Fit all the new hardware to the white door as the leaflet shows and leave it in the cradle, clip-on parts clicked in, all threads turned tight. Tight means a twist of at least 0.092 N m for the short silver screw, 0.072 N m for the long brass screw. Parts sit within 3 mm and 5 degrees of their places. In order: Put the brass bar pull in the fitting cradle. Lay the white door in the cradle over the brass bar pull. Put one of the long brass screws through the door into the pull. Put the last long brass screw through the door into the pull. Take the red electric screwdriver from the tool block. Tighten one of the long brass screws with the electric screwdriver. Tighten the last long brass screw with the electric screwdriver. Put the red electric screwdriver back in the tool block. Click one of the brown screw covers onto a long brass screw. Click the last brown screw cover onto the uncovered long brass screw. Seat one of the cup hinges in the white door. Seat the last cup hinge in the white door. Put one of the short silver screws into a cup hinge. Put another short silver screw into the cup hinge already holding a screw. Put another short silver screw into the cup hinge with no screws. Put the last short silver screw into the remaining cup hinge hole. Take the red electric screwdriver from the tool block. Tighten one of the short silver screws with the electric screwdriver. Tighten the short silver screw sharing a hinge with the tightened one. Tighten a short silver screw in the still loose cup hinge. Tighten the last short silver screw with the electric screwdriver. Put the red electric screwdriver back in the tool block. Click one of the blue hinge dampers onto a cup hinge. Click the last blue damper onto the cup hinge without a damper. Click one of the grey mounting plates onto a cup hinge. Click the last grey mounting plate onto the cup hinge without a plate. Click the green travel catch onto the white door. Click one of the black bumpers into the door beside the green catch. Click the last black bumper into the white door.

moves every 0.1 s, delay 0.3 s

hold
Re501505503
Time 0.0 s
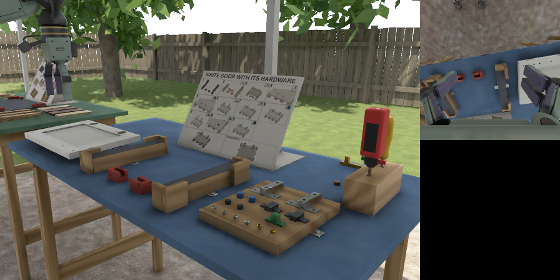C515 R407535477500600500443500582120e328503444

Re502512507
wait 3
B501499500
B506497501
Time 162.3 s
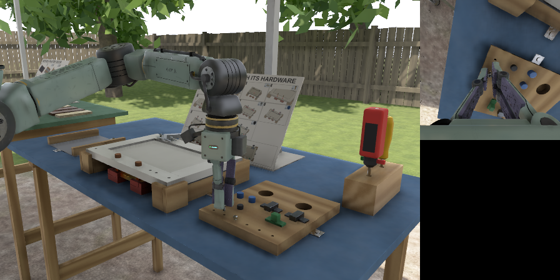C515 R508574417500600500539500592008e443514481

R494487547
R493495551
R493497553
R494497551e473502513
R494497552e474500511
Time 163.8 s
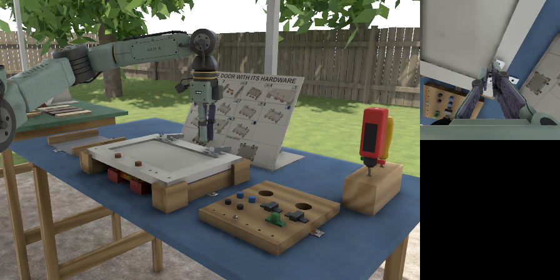C515 R498563492500600499539501592008e409516497

hold
hold
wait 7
R500502500
R500503500500501500500
R500504500e498499500
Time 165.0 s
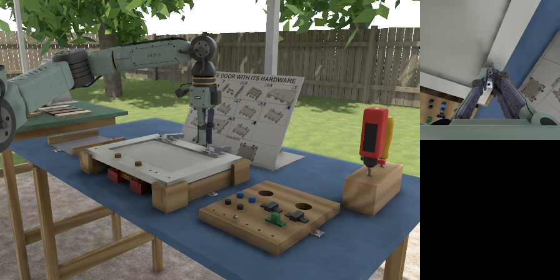C515 R498567495500600500538500593008e408518498

R500504500
R500503500
R500504500
R500504500
R500503500
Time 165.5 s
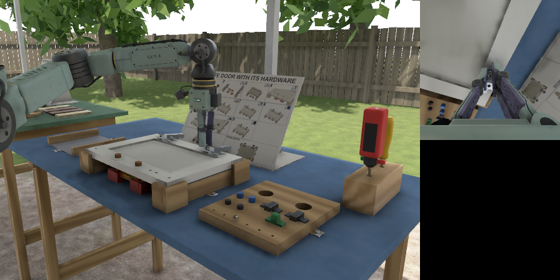C515 R498569495500600500539500592008e408519498

hold
hold
R500500500500500500510
hold
hold
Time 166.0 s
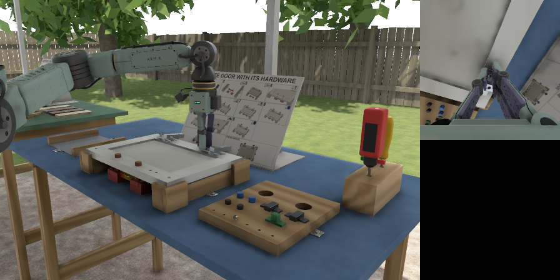C515 R498570495500600500539500592008e408519498

hold
R500498500
R500492500
R501485499
R502483493500501500500
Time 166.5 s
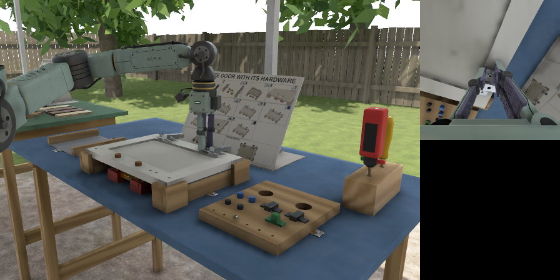C515 R498570495500600500539500592018e408519498

R503485485500504500503
R506493471500508500500e508492496
R508502458500511500500e512496496
R510507451500512500500e517501496
R511508449500513500500e520502495
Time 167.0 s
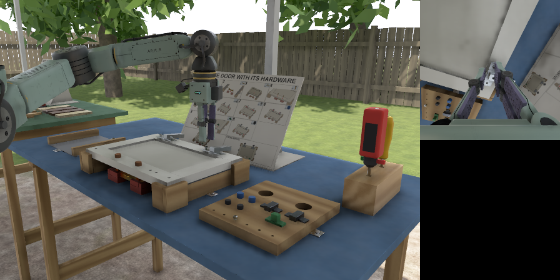C515 R499563488500600500544500590021e410516497

R510507451500513500500e522502494
R510507450499513500500e525502492
R510508449499513500500e526503491
R510508451500513500500e527502489
R510507450500513500500e529502487
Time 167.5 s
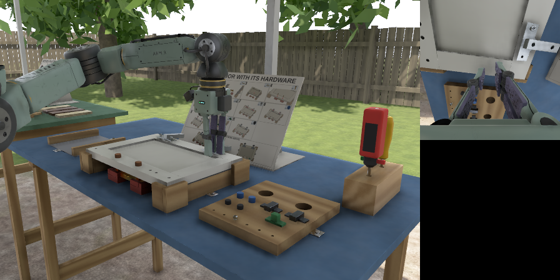C515 R505567460500600501565499576021e421516494

R510506450499513500500e530502485
R510507451499512500500e529502484
R510507451499513500500e531503481
R510507451500513500500e531504479
R510508452500512500500e531504477
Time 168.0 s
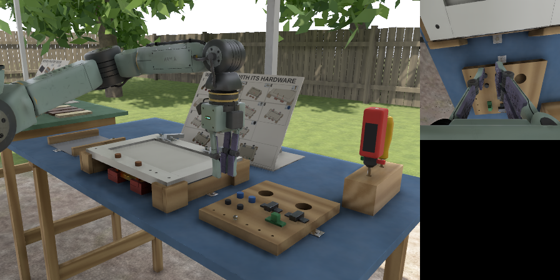C515 R510571433500600500581500559021e438517486

R508513462500510500500e525506481
R506517473499508499500e517508487
R503521484499504499500
R501520494
R500512499
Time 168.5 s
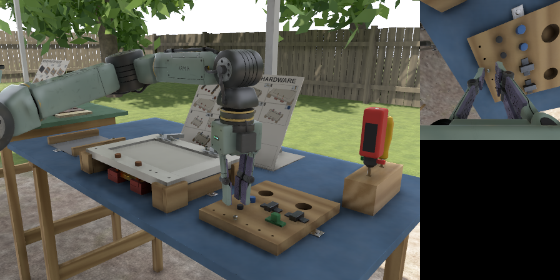C515 R515577411500600501591500541021e452520475

hold
R500500500
hold
hold
hold
hold
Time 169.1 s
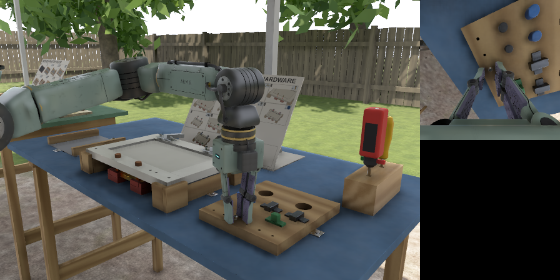C515 R516582409500600500592500540021e453523475

hold
hold
R500500500500500500479
hold
hold
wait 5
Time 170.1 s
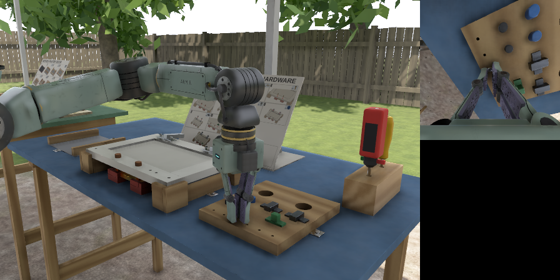C515 R516582409500600500592500540008e453523475

R500497500
R500491500
R500485503
R499480509
R498480522e487489509
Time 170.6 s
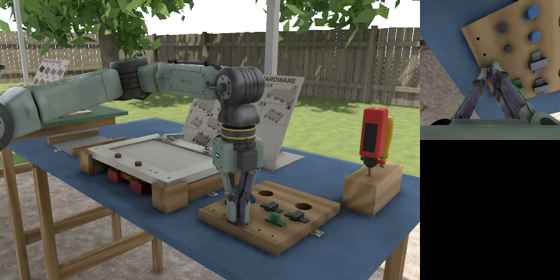C515 R516581409500600500592500540008e453522475

R497486538
R497490548
R496492553
R496491554e473498518
R496491553e473496516
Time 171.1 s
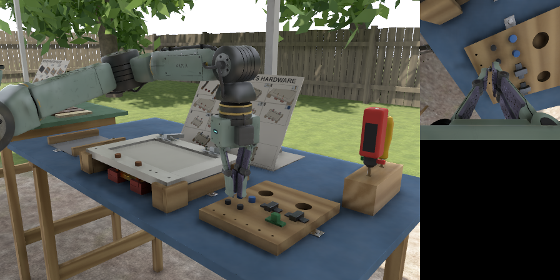C515 R514572424501600500592499540008e444519482

R495491553e475497514
R496491553e478500512
R496492551e482500509
R496492551e482499508
R496491552501501500500e483499507
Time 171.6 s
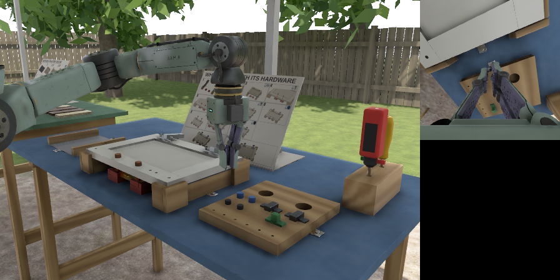C515 R512567456500600500592500540008e430519491

R496492549e487498505
R497499539
R498509525
R499512511
R500507504
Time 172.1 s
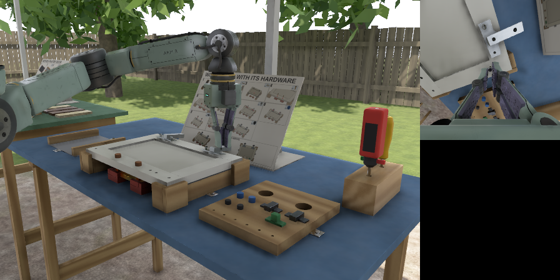C515 R510563480500600500592500539008e422519494

hold
hold
hold
hold
hold
hold
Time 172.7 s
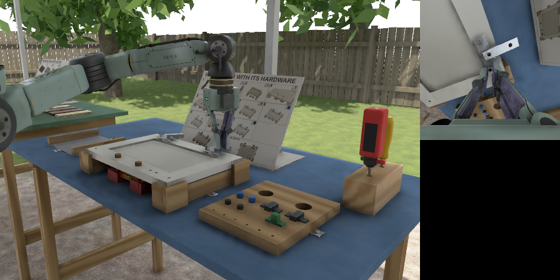C515 R510567483500600501592500539008e421521495

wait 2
R500501500
R500502500
R500503500499499500500
R500503500
R500504501500500500500
R500504500
R500504500
R500504500
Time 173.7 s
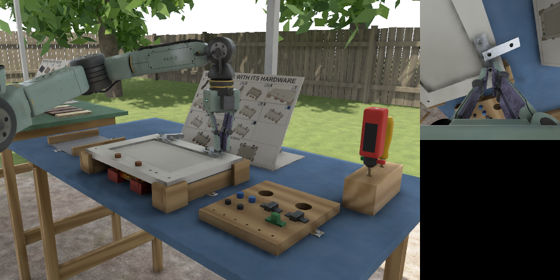C515 R510569483500600500592500540008e421522495

R500503500
hold
hold
R500500500500500500510
hold
